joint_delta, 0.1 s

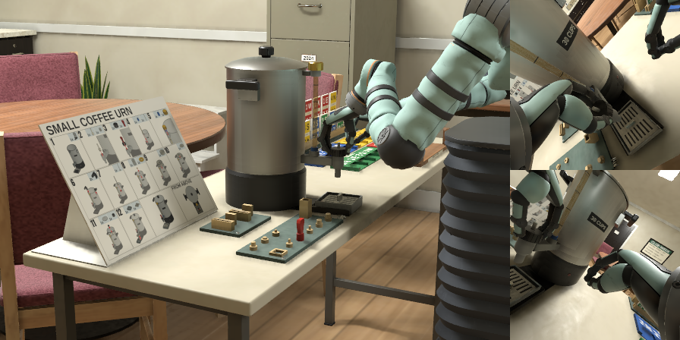R joints 23 45 -53 115 -3 -45 92, 451 -94 132, 38 38 -84, 86 18 47, 0, tips 12 41 103, 21 40 101, 2 40 102. L joints 31 15 -44 110 40 -119 98, 431 44 144, -1 0 -100, -100 -6 1, 27, tips 20 -19 104, 21 -59 106, 5 -57 105. Torso joints 309. Base. Camera -286 1744 548, 47 -85 -24, -88 -48 0

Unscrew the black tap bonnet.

R501500500499501501500500t499495502i500499500m498502501 L469352557423428295726485t499462483i496522492m500518492 B500500500
